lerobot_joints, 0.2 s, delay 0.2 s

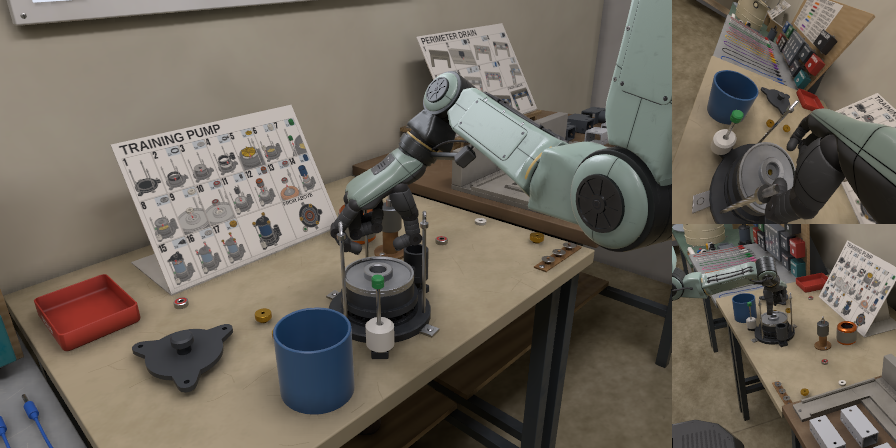R joints 12 0 103 36 -91 -71, 487 39 116, 0 1 -100, 45 89 1, 31, tips 21 21 129, 22 91 131, 8 53 81, -14 49 72. Torso joints 820. Base. Camera -148 509 516, 78 -48 -40, -55 -83 -6
{"j1.pos": 12.5, "j2.pos": -0.2, "j3.pos": 102.7, "j4.pos": 36.2, "j5.pos": -91.5, "j6.pos": -71.1, "grip.pos": 27, "thumb_x.pos": 21.1, "thumb_y.pos": 21.5, "thumb_z.pos": 129.1, "index_x.pos": 21.7, "index_y.pos": 90.8, "index_z.pos": 130.5, "middle_x.pos": 8.0, "middle_y.pos": 53.1, "middle_z.pos": 80.6, "ring_x.pos": -13.5, "ring_y.pos": 48.9, "ring_z.pos": 72.0, "t1.pos": 820.0, "forward.pos": 0.0, "left.pos": 0.0, "turn_left.pos": 0.0}

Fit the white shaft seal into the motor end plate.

{"j1.pos": 12.6, "j2.pos": 2.1, "j3.pos": 112.1, "j4.pos": 37.1, "j5.pos": -101.2, "j6.pos": -64.1, "grip.pos": 25, "thumb_x.pos": 21.9, "thumb_y.pos": 24.0, "thumb_z.pos": 129.1, "index_x.pos": 21.7, "index_y.pos": 88.0, "index_z.pos": 130.3, "middle_x.pos": 8.0, "middle_y.pos": 52.5, "middle_z.pos": 89.6, "ring_x.pos": -13.5, "ring_y.pos": 48.3, "ring_z.pos": 79.0, "t1.pos": 820.0, "forward.pos": 0.0, "left.pos": 0.0, "turn_left.pos": 0.0}
